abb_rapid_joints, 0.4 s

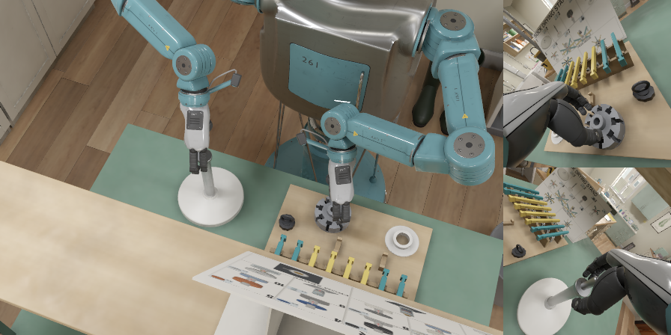R joints 132 52 -118 126 75 -58 62, 471 -176 202, -1 -1 -100, 95 30 -1, 46, tips 15 16 124, 21 77 125, 4 77 125. L joints 98 27 -107 129 53 -103 134, 412 125 68, 0 0 -100, -86 -50 0, 41, tips 15 -18 124, 21 -75 125, 5 -75 125. Torso joints 299. Base. Camera 1098 232 1400, -46 -21 -86, -38 92 -2
T_ROB_R: MoveAbsJ [132.2,51.8,-117.7,125.6,75.2,-57.9,61.9], vmax, fine, tool0;
T_ROB_R: g_MoveTo 45.6;
T_ROB_R: Set_thumb [14.6,16.3,123.9];
T_ROB_R: Set_index [20.9,76.9,125.2];
T_ROB_R: Set_middle [4.0,77.0,125.0];
T_ROB_L: MoveAbsJ [98.3,27.3,-107.2,129.5,52.8,-102.6,133.7], vmax, fine, tool0;
T_ROB_L: g_MoveTo 41.4;
T_ROB_L: Set_thumb [15.5,-18.2,123.9];
T_ROB_L: Set_index [21.3,-74.6,125.0];
T_ROB_L: Set_middle [4.7,-74.7,124.6];
Set_torso [299.0];
Set_base [0.0,0.0,0.0];

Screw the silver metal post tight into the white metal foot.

T_ROB_R: MoveAbsJ [121.8,56.7,-107.9,112.9,106.1,-50.9,-4.9], vmax, fine, tool0;
T_ROB_R: g_MoveTo 45.7;
T_ROB_R: Set_thumb [14.1,15.4,123.9];
T_ROB_R: Set_index [20.9,76.4,125.2];
T_ROB_R: Set_middle [4.0,76.4,125.1];
T_ROB_L: MoveAbsJ [98.6,27.3,-106.9,129.6,53.2,-102.8,133.6], vmax, fine, tool0;
T_ROB_L: g_MoveTo 41.6;
T_ROB_L: Set_thumb [15.5,-18.0,123.9];
T_ROB_L: Set_index [21.3,-75.1,125.0];
T_ROB_L: Set_middle [4.7,-74.2,124.6];
Set_torso [296.6];
Set_base [0.0,0.1,0.0];
